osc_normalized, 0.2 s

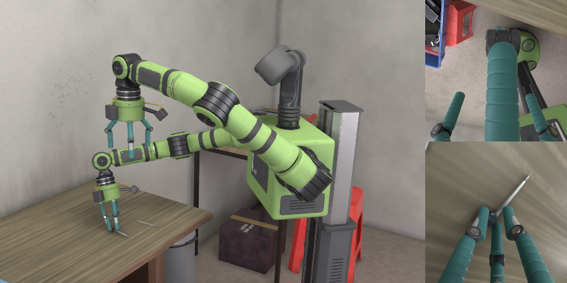R 542 -299 740, -16 32 -93, -37 86 36, 22. L 495 -4 1114, 0 0 -100, 0 -100 0, 102. Camera 555 1298 1563, -20 -93 -31, -98 21 3

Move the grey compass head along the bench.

[-0.033, 0.026, 0.069, 0.016, 0.025, 0.085, 0.63, 0.000, 0.000, 0.000, 0.000, 0.000, 0.000, -1.00]
